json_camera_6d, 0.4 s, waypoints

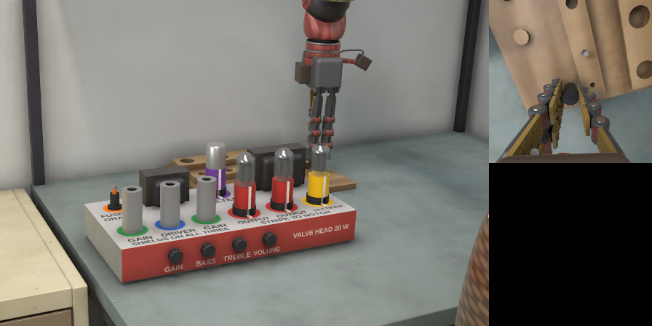R 137 -30 1513, -4 95 31, -23 -31 92, 21. Base. Camera 505, 3 -95 -32
{"arm": {"position": [0.137, -0.030, 1.513], "rotation": [-0.972, 0.038, -0.234, -0.234, -0.309, 0.922], "gripper": 0.021}, "base": [0.000, 0.000, 0.000]}

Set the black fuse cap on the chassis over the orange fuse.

{"arm": {"position": [0.119, -0.094, 1.471], "rotation": [-0.917, 0.090, -0.389, -0.397, -0.298, 0.868], "gripper": 0.013}, "base": [0.000, 0.000, 0.000]}
